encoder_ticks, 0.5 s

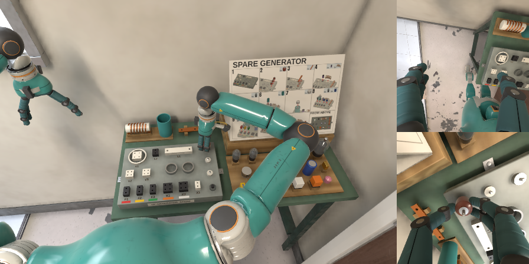R joints 104 83 -63 112 -80 94 82, 479 -265 892, 0 0 -100, -89 46 0, 23, tips 0 -20 145, 12 19 146, -12 20 146. L joints 147 71 -85 85 -62 109 -41, 507 216 1110, 0 0 -100, 0 -100 0, 126, tips 0 75 145, 12 -74 147, -12 -74 147. Torso joints 360. Base. Camera -87 -134 1621, 65 -11 -75, -18 -98 -1
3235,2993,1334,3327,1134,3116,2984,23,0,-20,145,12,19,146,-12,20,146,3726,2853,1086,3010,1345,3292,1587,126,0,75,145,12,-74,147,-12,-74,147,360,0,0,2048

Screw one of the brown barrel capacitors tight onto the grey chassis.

3252,2999,1308,3332,1140,3102,3731,8,0,-7,140,12,10,143,-12,9,142,3723,2853,1085,3012,1345,3289,1587,126,0,75,145,12,-74,147,-12,-74,147,361,0,0,2048
